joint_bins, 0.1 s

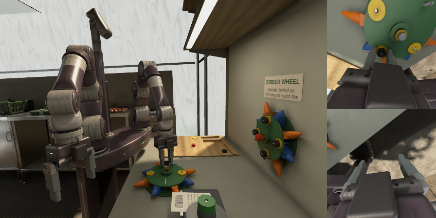R joints 52 -19 41 108 0 49 -52, 230 -402 147, 1 0 -100, 0 -100 0, 94. L joints -39 18 21 106 0 34 0, 337 -36 58, -1 0 -100, -63 -78 0, 32. Torso joints 612. Base. Camera 634 -662 403, -43 89 -15, 90 43 -4

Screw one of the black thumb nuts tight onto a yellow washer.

128 128 128 128 128 128 128 255 127 128 128 128 127 128 175 88 128 128 128 128
